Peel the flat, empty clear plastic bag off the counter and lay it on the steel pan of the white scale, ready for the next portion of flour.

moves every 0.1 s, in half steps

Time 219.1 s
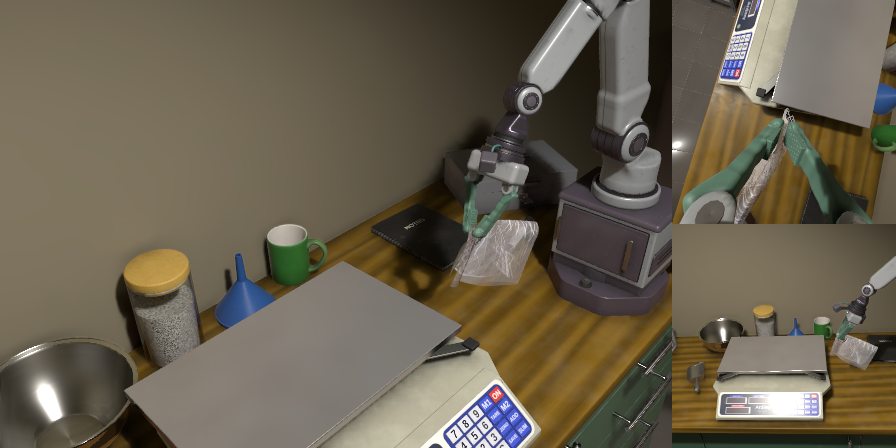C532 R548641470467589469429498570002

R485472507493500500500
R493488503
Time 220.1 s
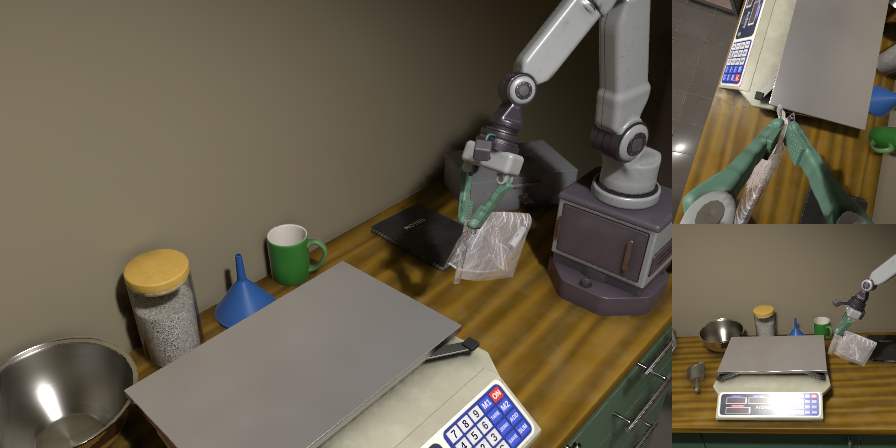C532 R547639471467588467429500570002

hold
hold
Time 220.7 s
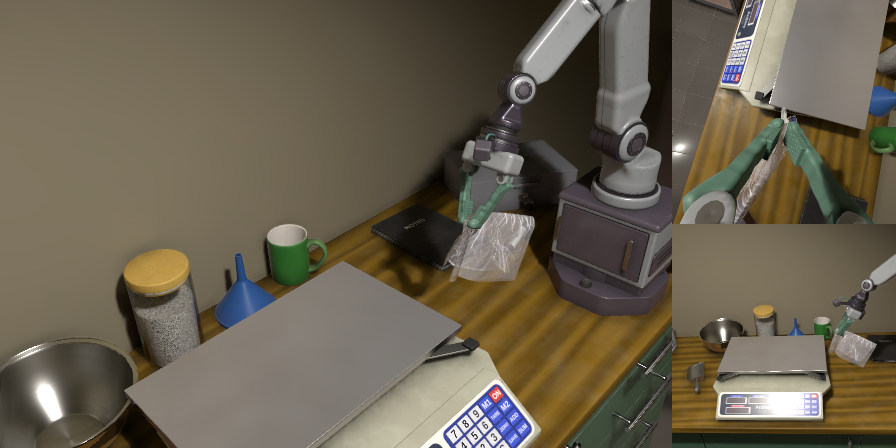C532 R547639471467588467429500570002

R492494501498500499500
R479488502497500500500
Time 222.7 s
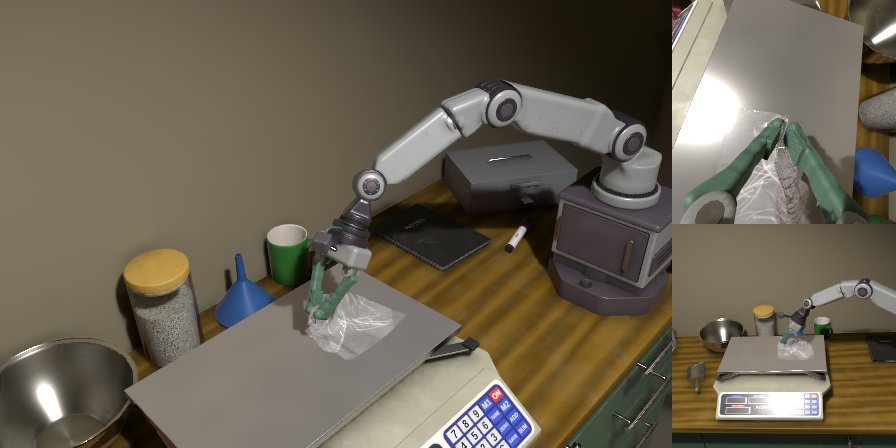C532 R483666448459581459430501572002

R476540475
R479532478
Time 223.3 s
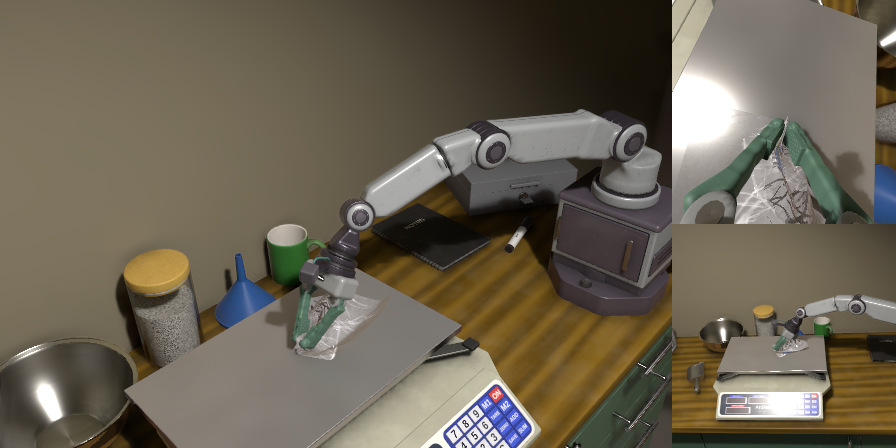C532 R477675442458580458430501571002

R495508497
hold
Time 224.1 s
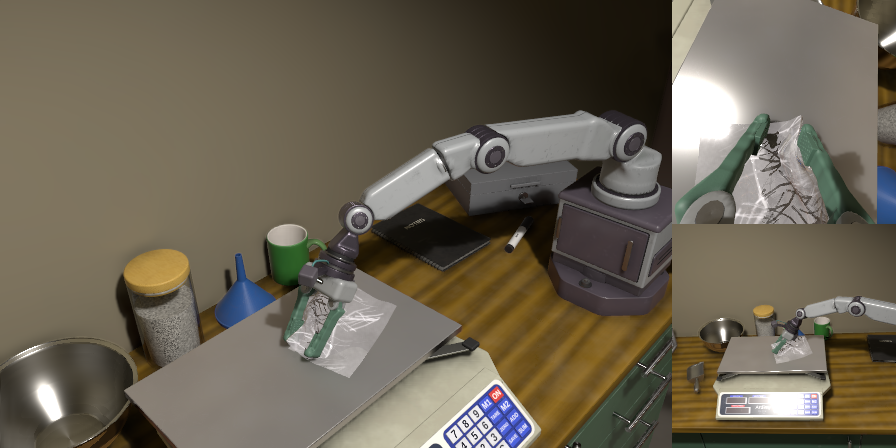C532 R477676442457580458430501571036

R498500499
R500498497
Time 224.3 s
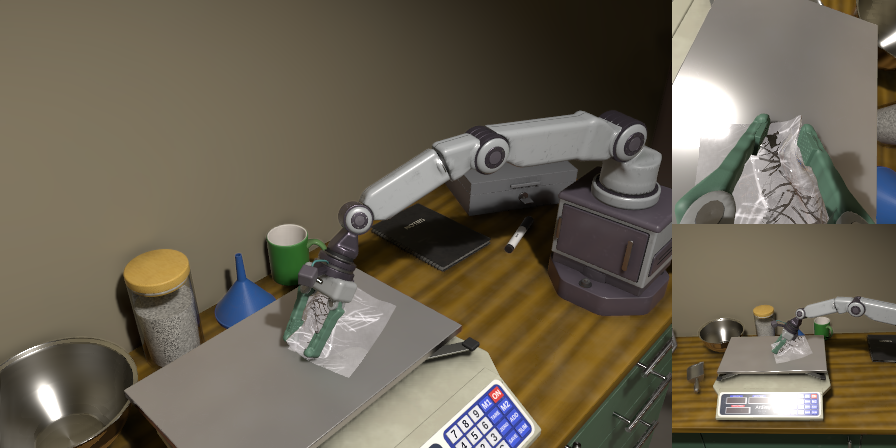C532 R477676442457580458430501571036

R500498497
hold
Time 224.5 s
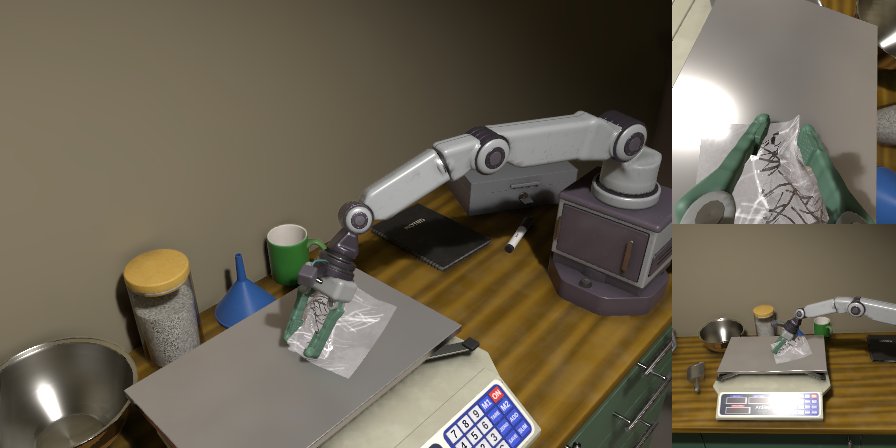C532 R477675442457580458430501571036

hold
hold
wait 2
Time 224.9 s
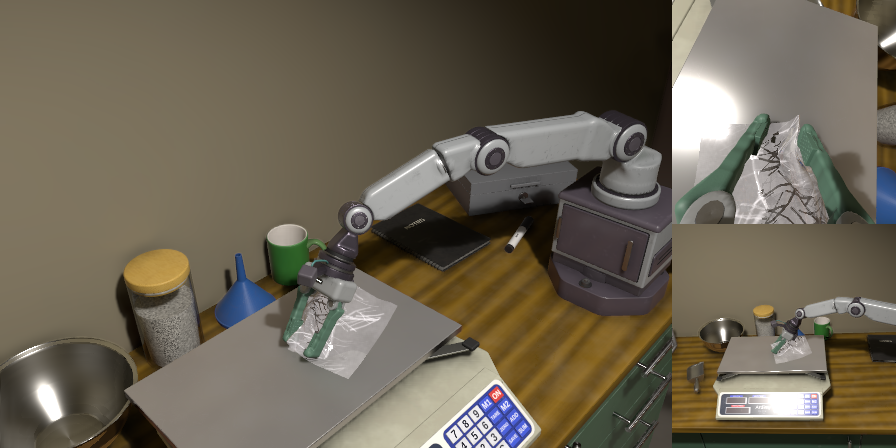C532 R477675442457580458430501571036

R500490500
R502474501500500500515
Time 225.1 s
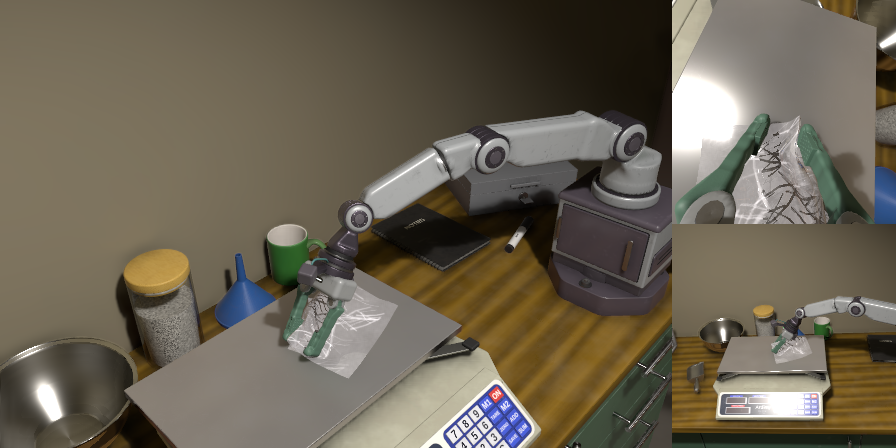C532 R477675442457580457430501571036

R507452507
R514432515502500501533
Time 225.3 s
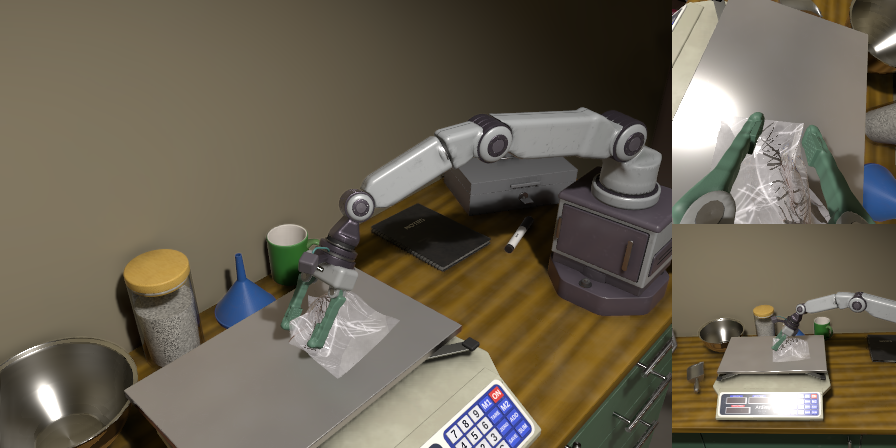C532 R478668443457580458430500571056

R526418526
R538414537
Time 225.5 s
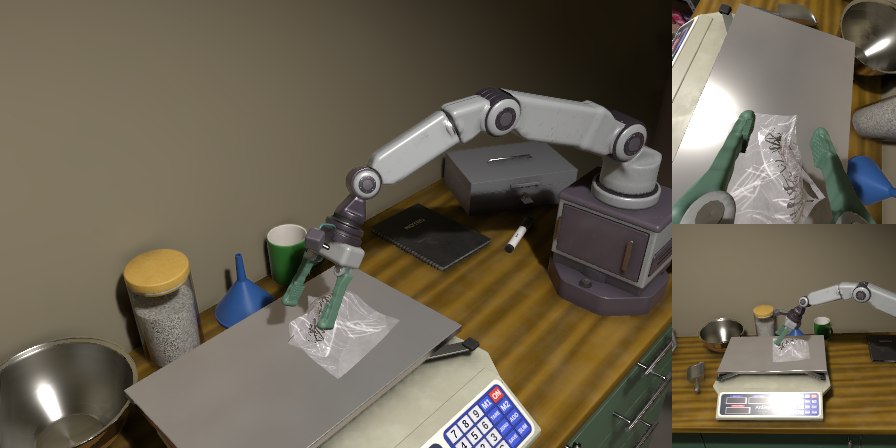C532 R481659446457580458430500572069

R541424542
R541440539
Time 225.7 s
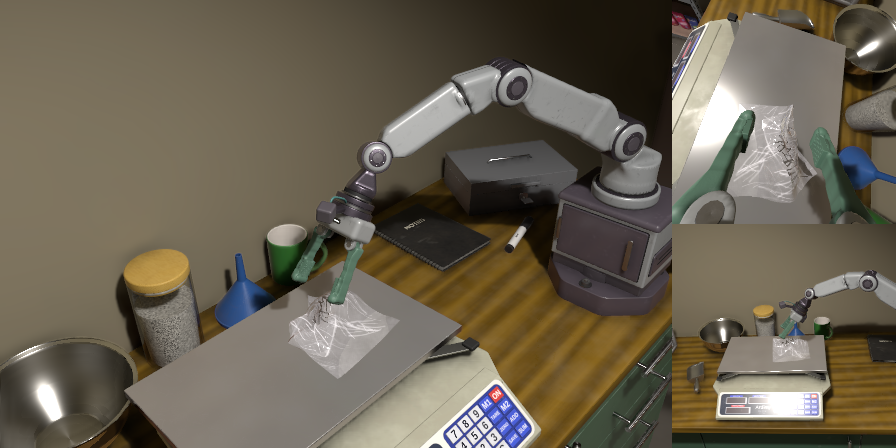C532 R485651451457580458430500572069

R531462529
R519478518
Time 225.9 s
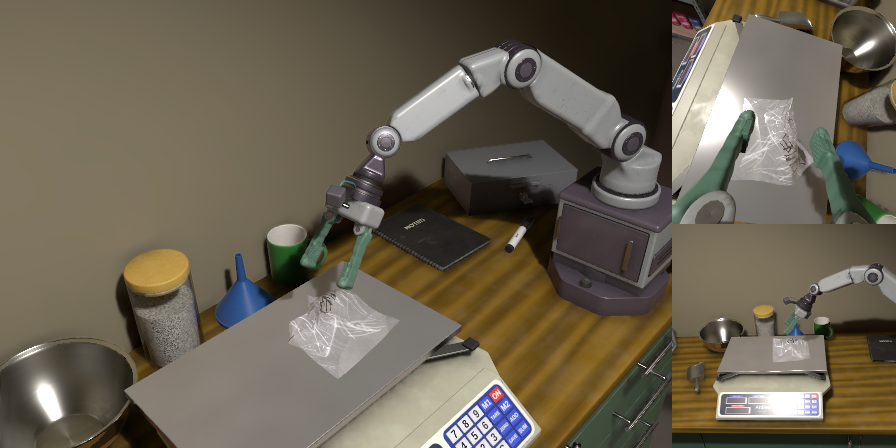C532 R488648453457580458430500572069

R509490509
R503498502
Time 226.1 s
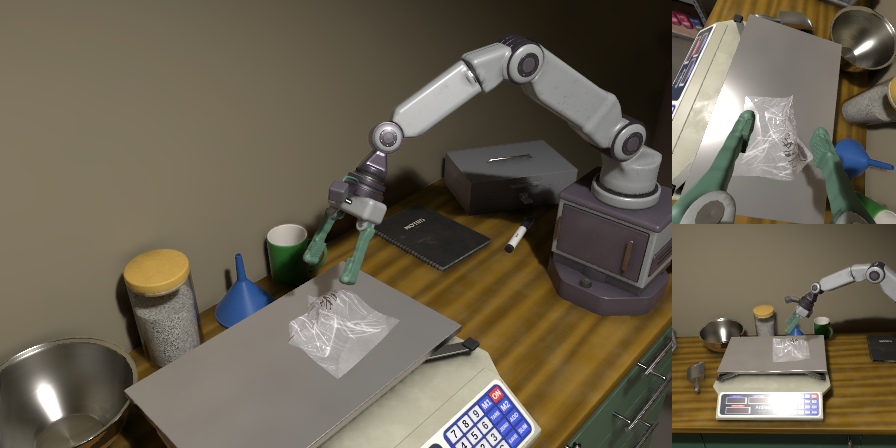C532 R489647454457580458430500572069

hold
hold
R504506498498500499500
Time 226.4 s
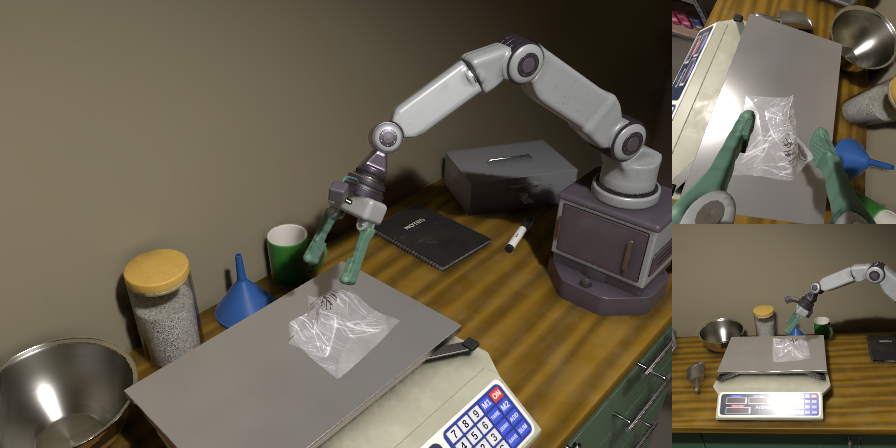C532 R489647454457580458430500571069

R512516497500500497489
R522532494502496497500
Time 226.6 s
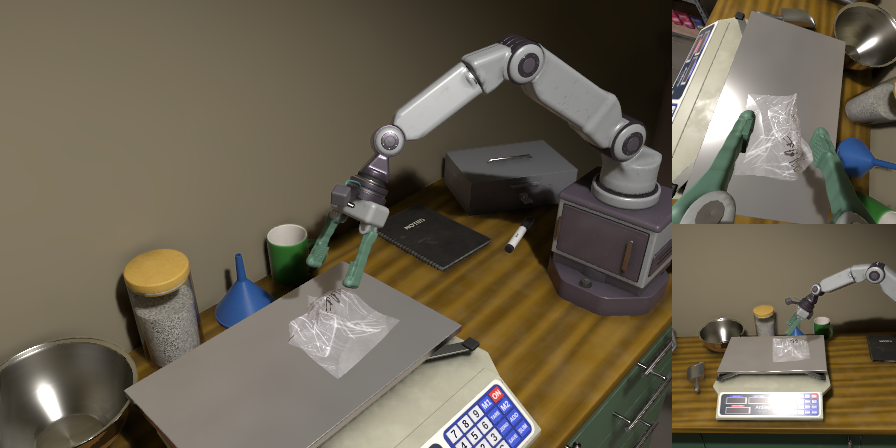C532 R491649453458580458430501571065

R530548489505492496477
R531562491507488493500
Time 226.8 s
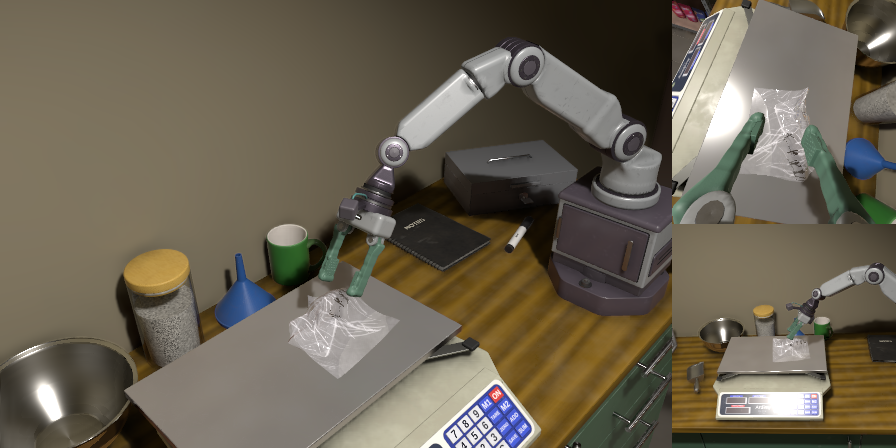C532 R494655452461582458427500569046

R531570491509486491500
R527572493507486493500
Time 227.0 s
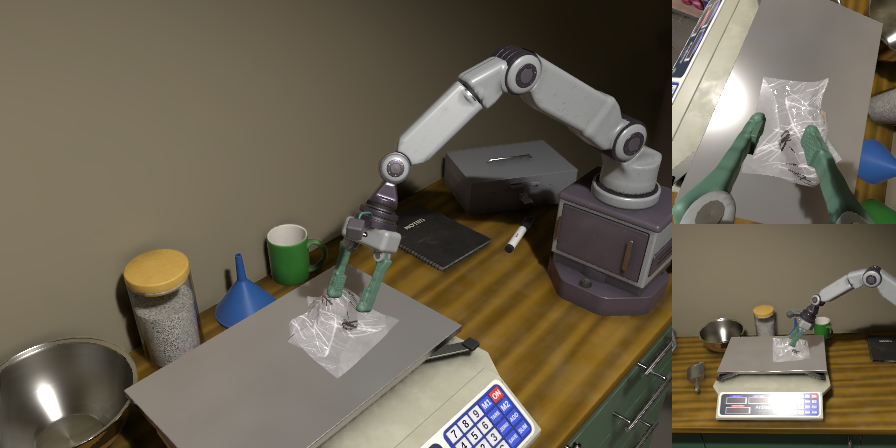C532 R497663451466584459424500565046

R518566496505490496500
R511556498502494497500
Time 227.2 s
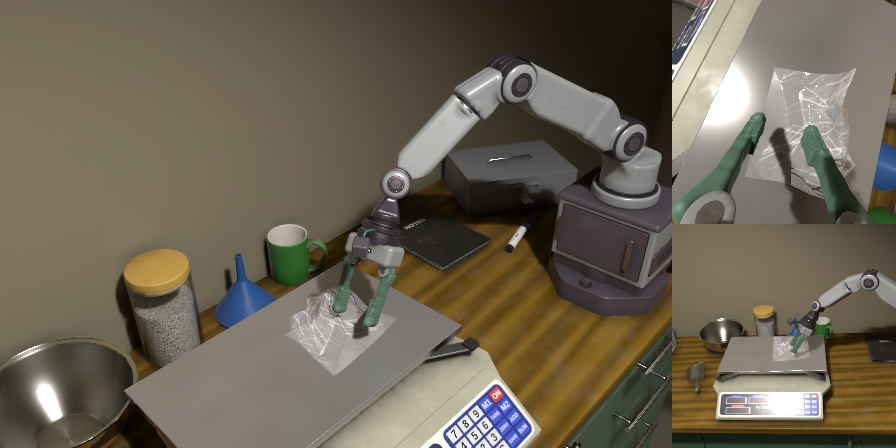C532 R499670451468586459422500562046

R507546497501498498500
R503534500
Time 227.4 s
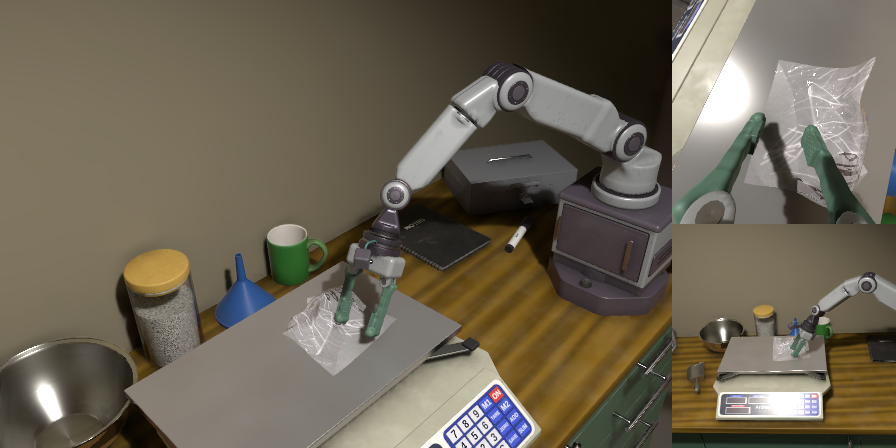C532 R499674451469586459421501562046

R502526501
R500520500
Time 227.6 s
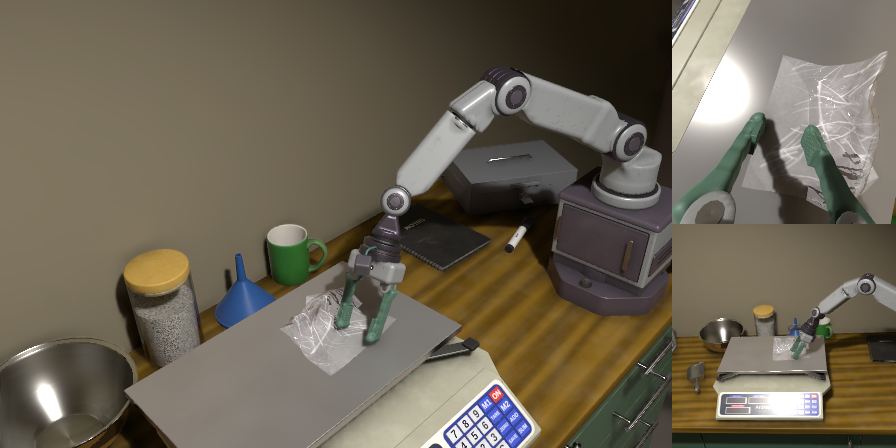C532 R500677451468586459421500562046

R500516500
R502512501
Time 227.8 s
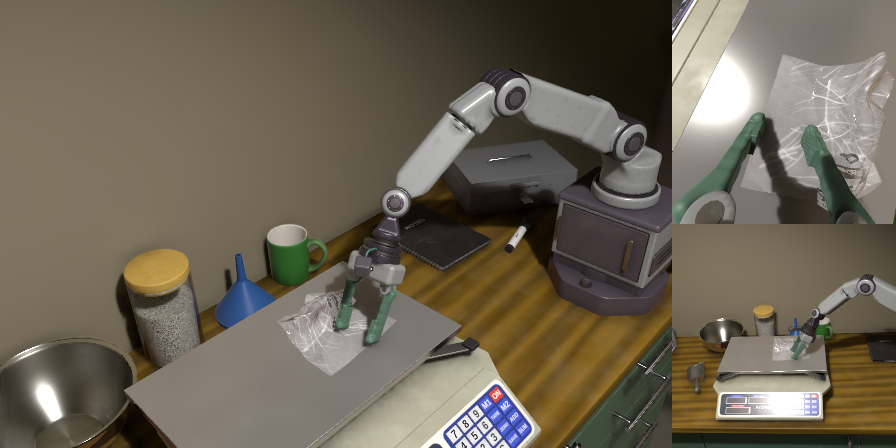C532 R499677451468586459422500562046

hold
hold
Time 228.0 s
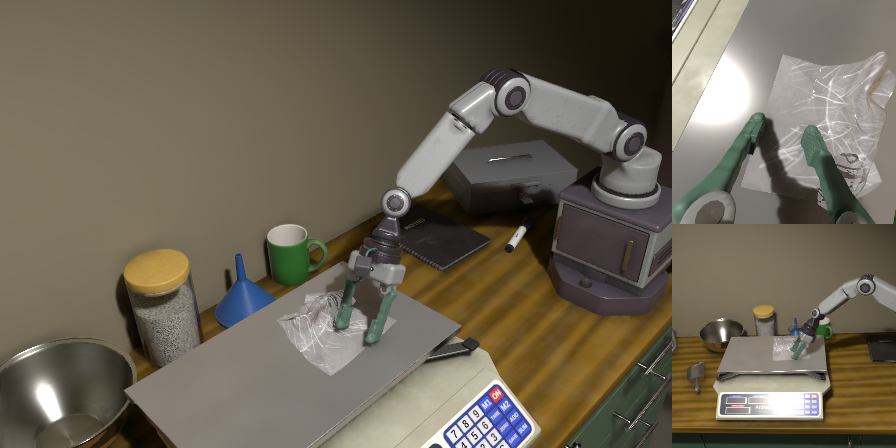C532 R499677451468586459422500562046

hold
hold
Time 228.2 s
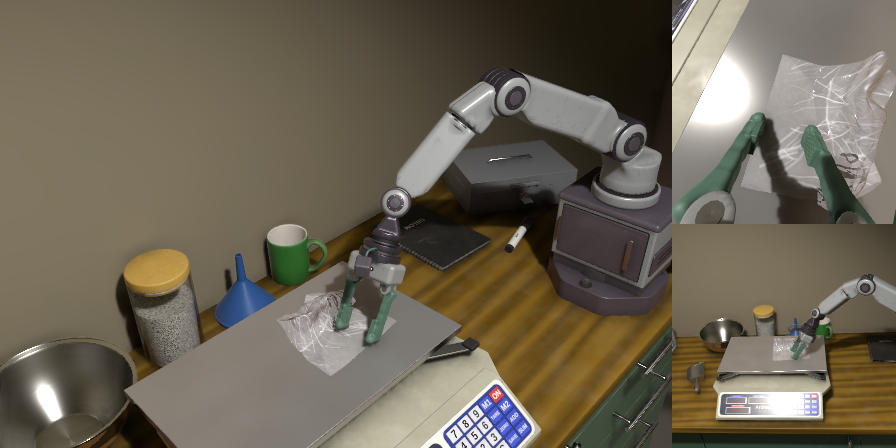C532 R499677451468586459422500562046

hold
R501510498501500498490
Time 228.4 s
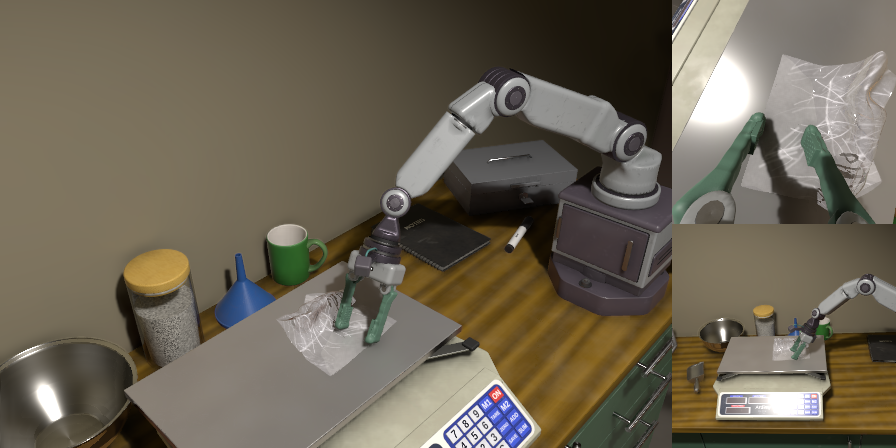C532 R499677451468586459422500562046

R501508498501500498490
R500508497500500500490
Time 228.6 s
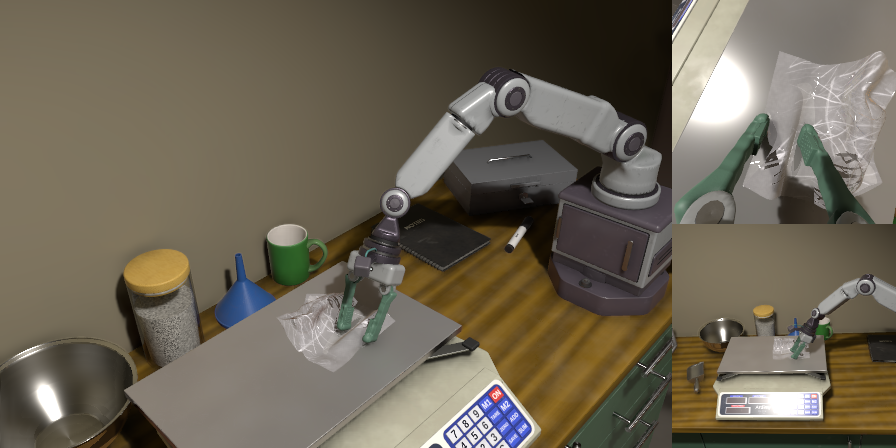C532 R499677451468586459422500562037

R500508497500500500490
R500508497501500498490
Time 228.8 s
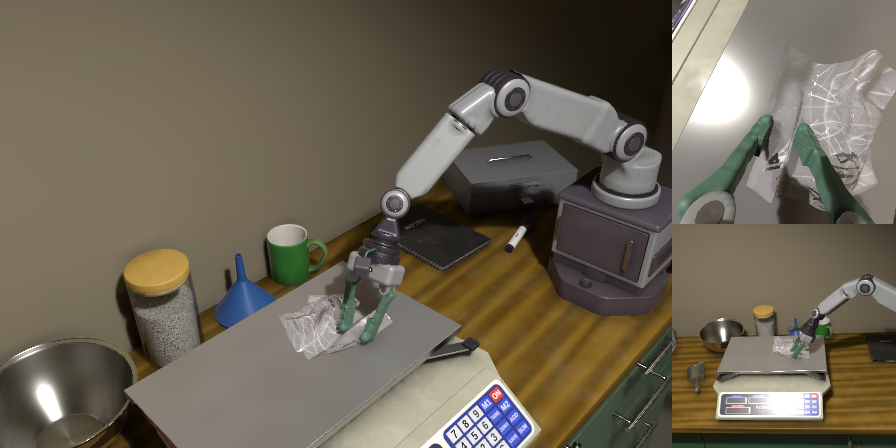C532 R499677450468586459422500562027

R501508498501500498490
R501508498500500500490
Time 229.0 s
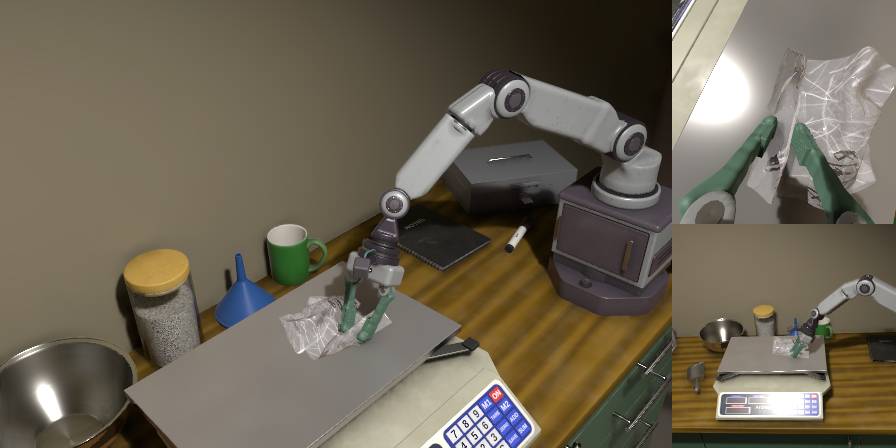C532 R499677450468586460422500562017

R501508498500500500491
R500506497501500498491
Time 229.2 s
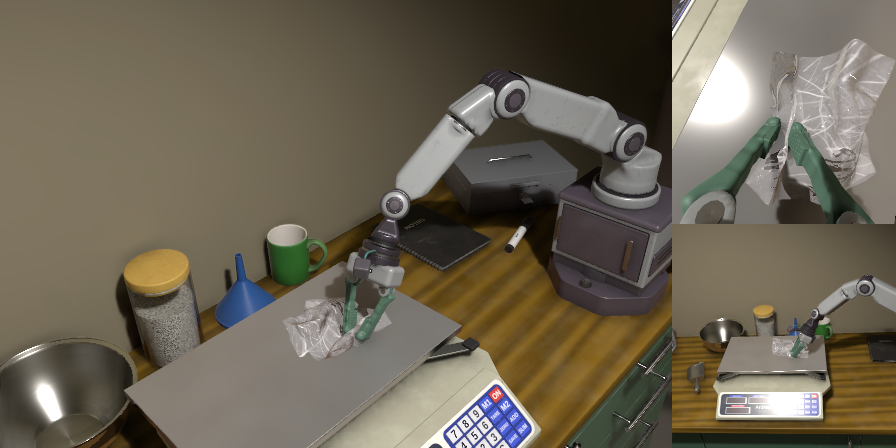C532 R499678450468586460422500562007

R500504497501500498495
R501496498
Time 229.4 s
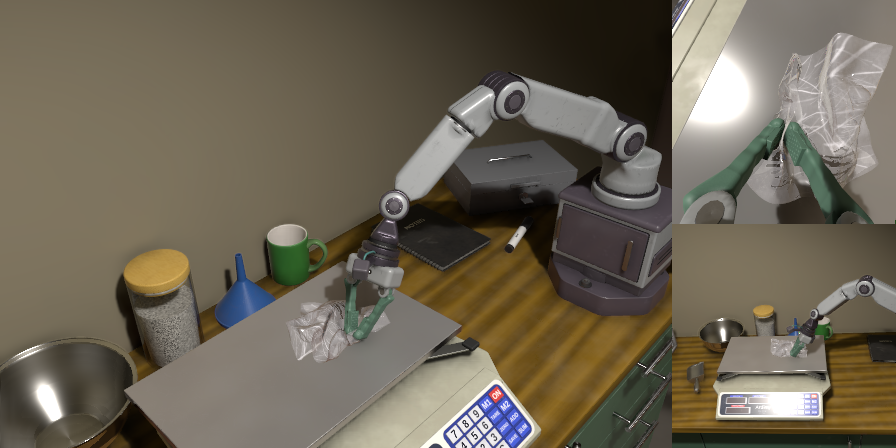C532 R499678450468586460422500562002

R500484500
R498468503497500500500
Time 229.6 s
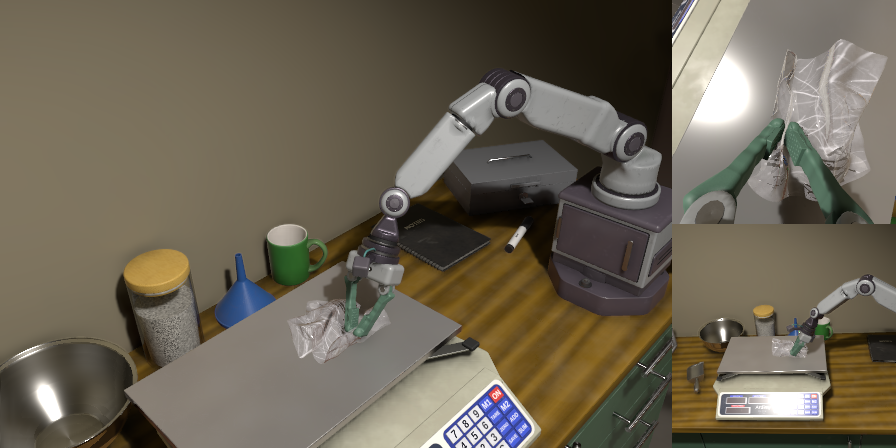C532 R499675450468586460422500562002

R494454505497502500500
R490444510499504502500
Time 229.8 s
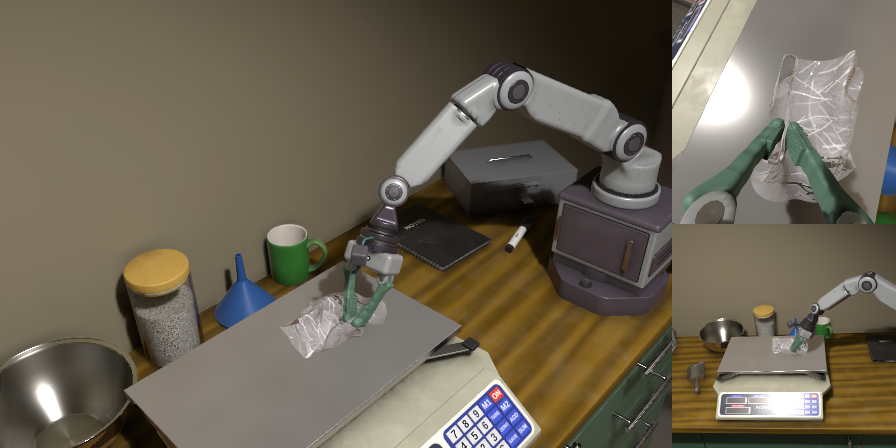C532 R498670451468585459422501563002

R486436517499506502500
R483428524498508503500
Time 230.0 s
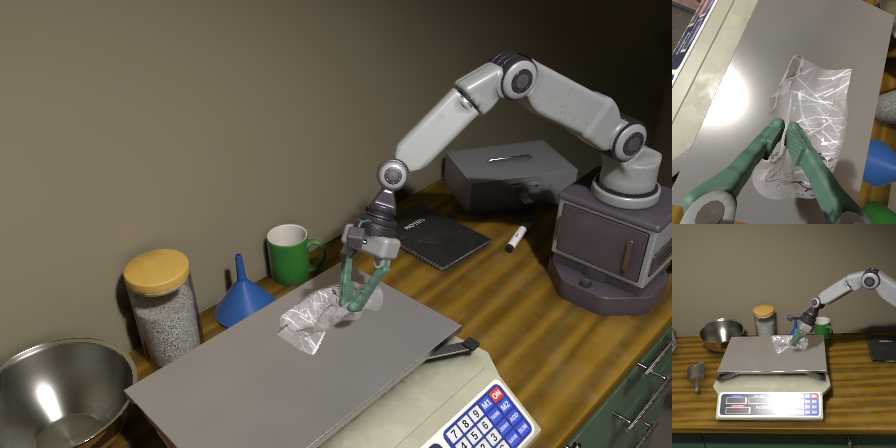C532 R496663453466585459424500565002

R476424530498508503500
R472424536498508503500
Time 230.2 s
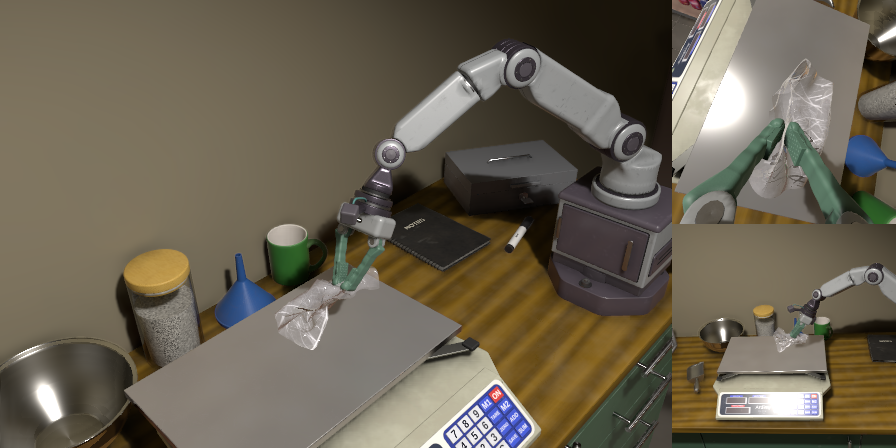C532 R494654456464584460426500567002

R467424543496510502500
R463428545496512502500
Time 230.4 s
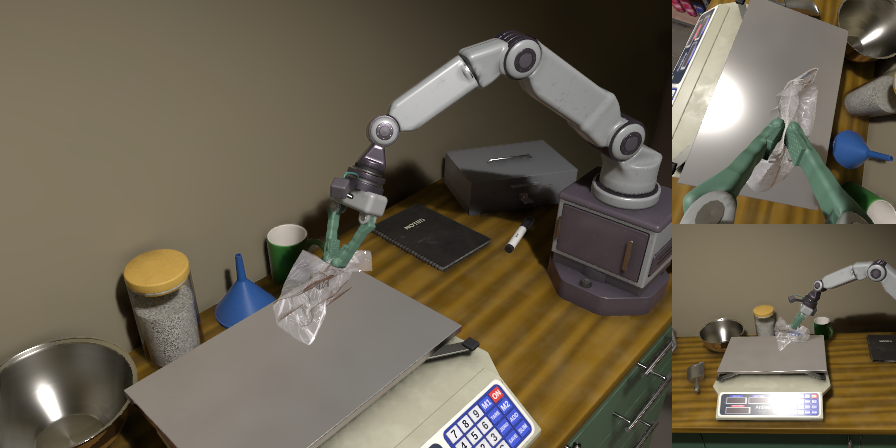C532 R490646461461583460429501570002

R461432548498510503500
R458436551498510503500
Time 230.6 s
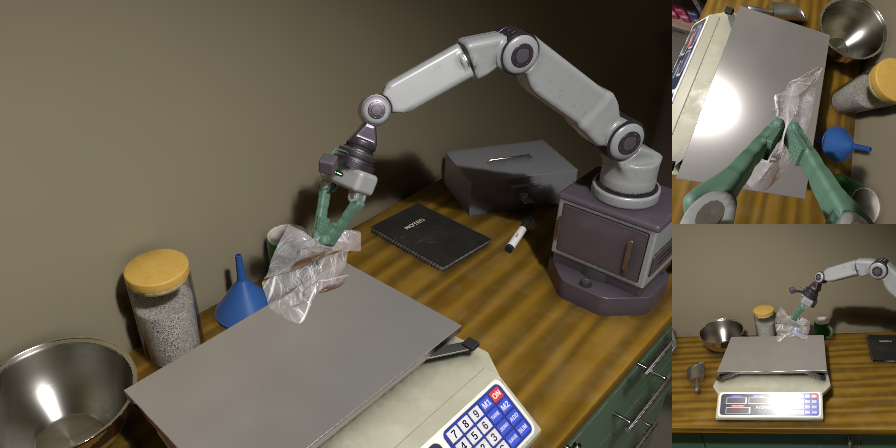C532 R486639467459582461431500572001

R455440552496510502500
R452446554496508502500
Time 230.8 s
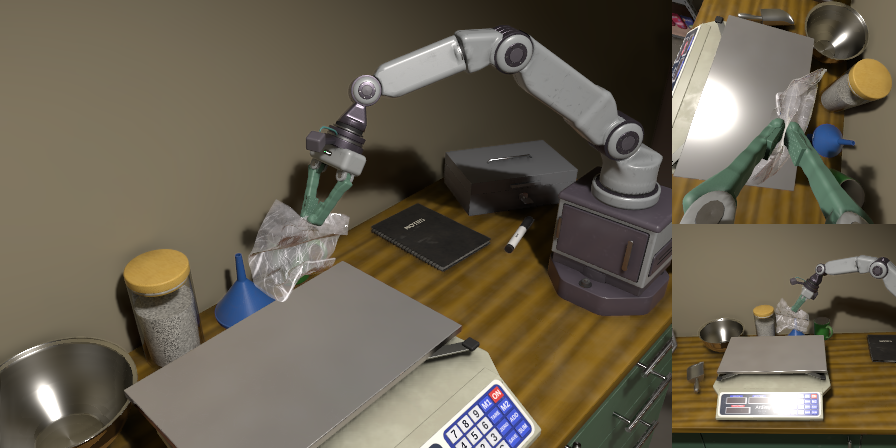C532 R481632472457581461434501575001

R452452557499506502500
R457464550499506502500
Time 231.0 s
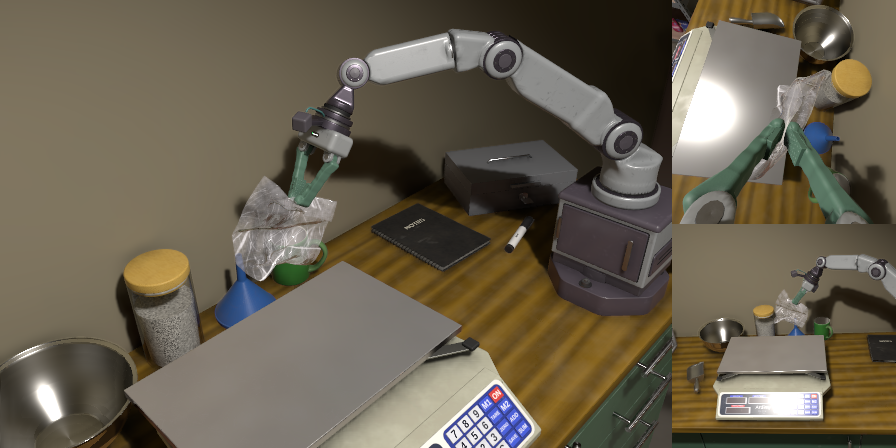C532 R476627478456581462435501576001

R464474540498504503500
R475484529
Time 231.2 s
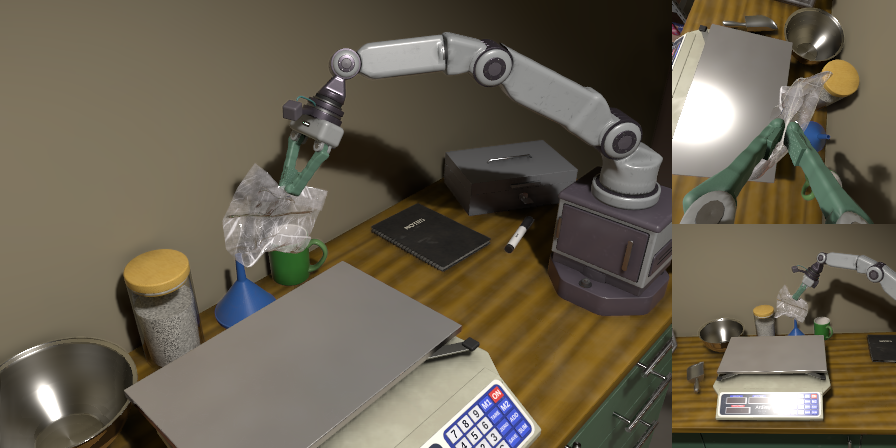C532 R472625482455580461436501577001

R484492518500502503500
hold
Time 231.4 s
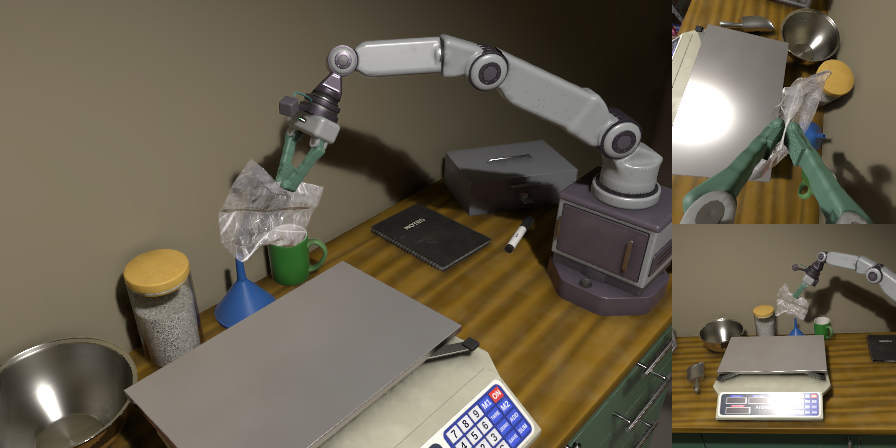C532 R471625484454580462437500577001

R496498502
hold
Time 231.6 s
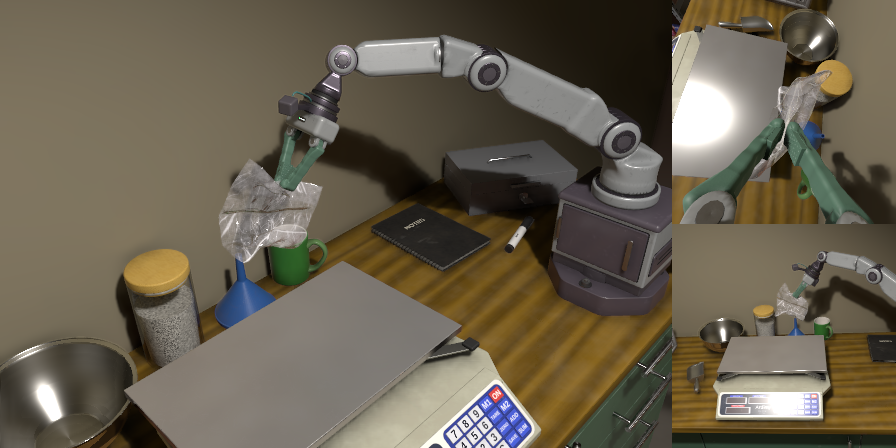C532 R471624484454580462437500577001

hold
hold
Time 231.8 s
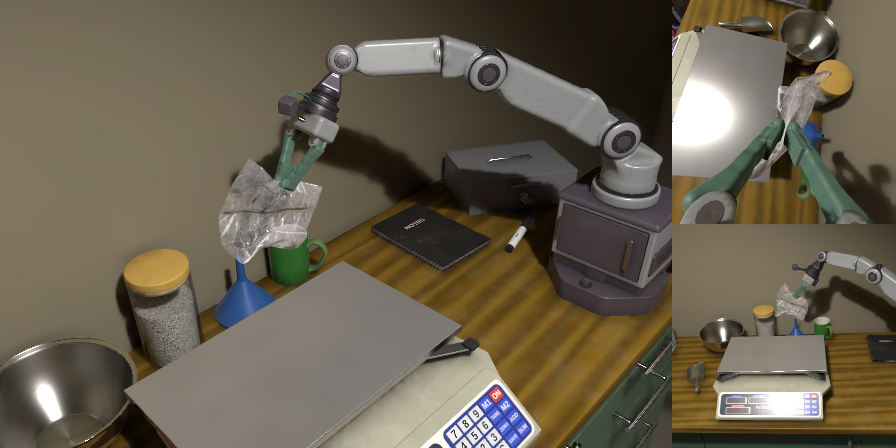C532 R471624484454580462437500577001

hold
hold
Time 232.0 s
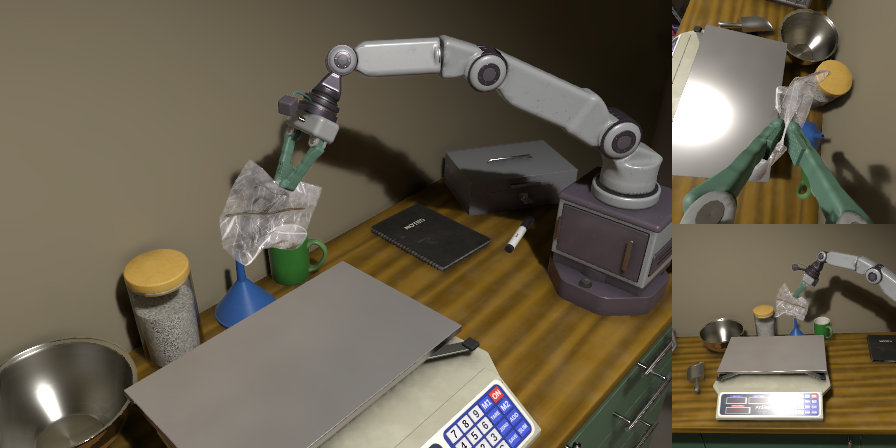C532 R471624484454580462437500577001

hold
hold
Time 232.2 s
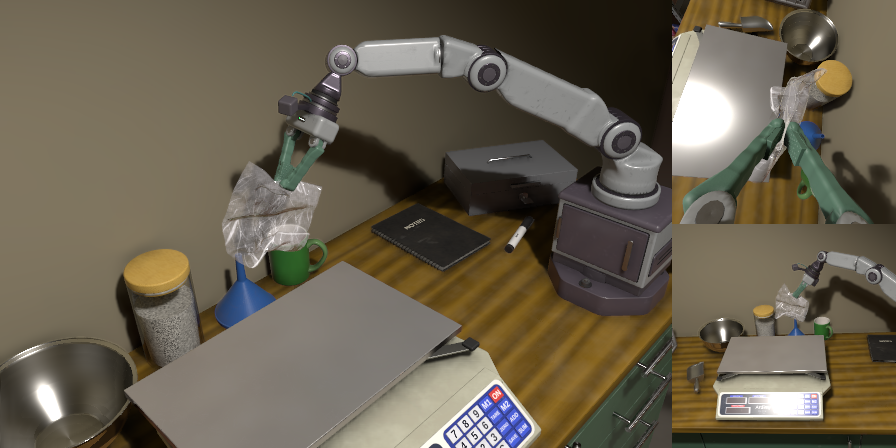C532 R471624484454580462437500577001

hold
hold
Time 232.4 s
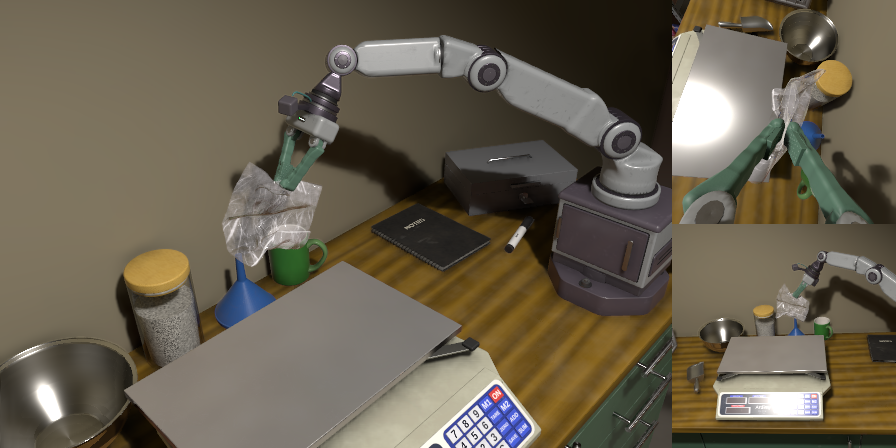C532 R471624484454580462437500577001

hold
hold
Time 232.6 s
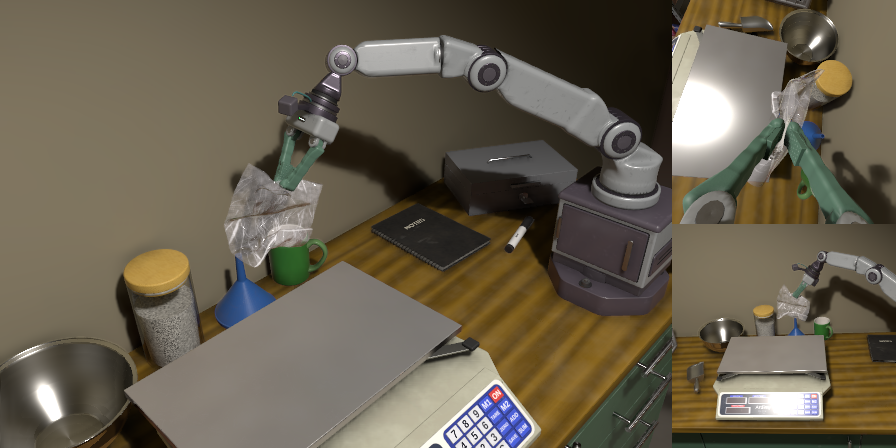C532 R471624484454580462437500577001

hold
hold
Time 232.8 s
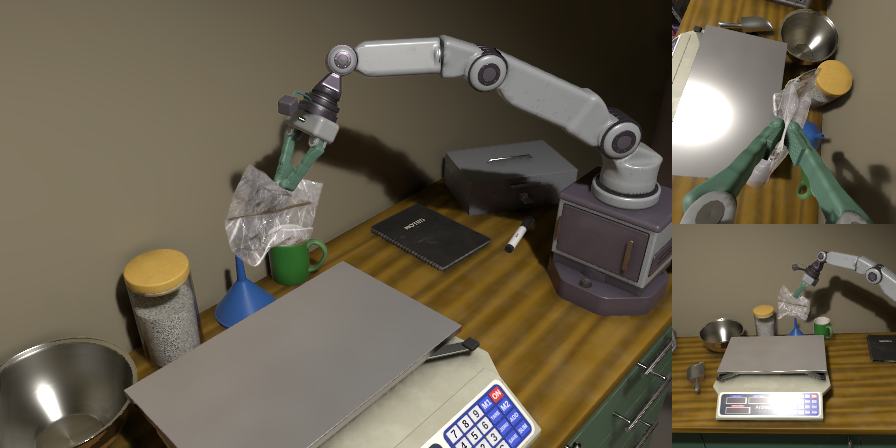C532 R471624484454580462437500577002

hold
hold
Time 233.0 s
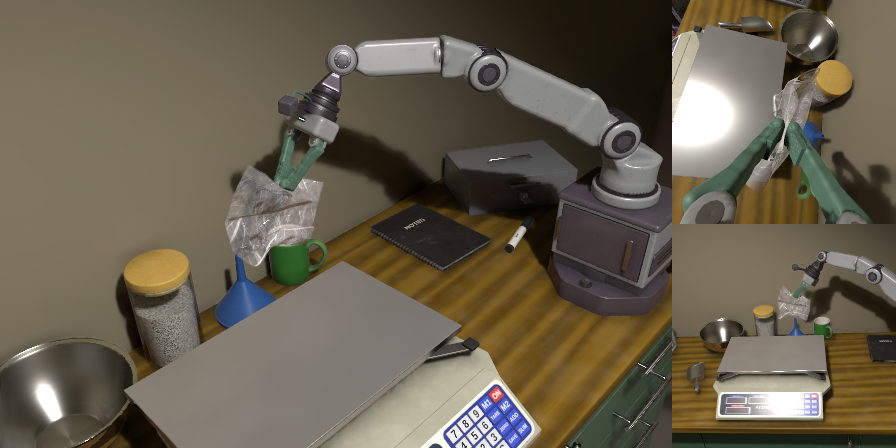C532 R471624484454580462437500577002

hold
hold
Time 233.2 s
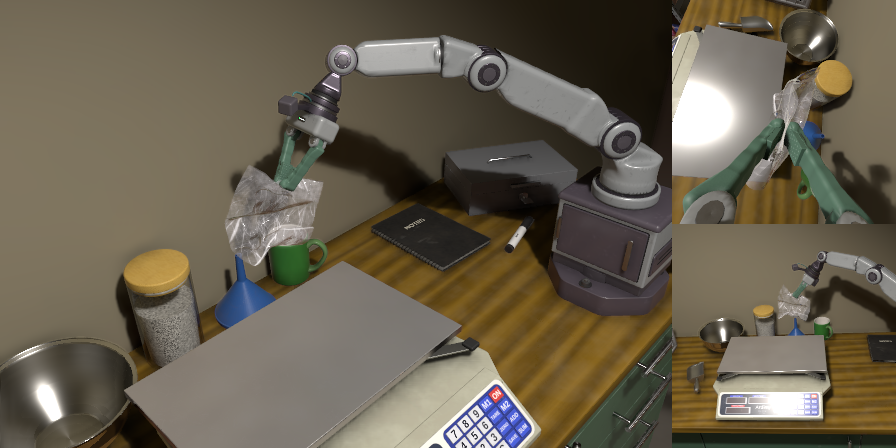C532 R471624484454580462437500577002

hold
hold
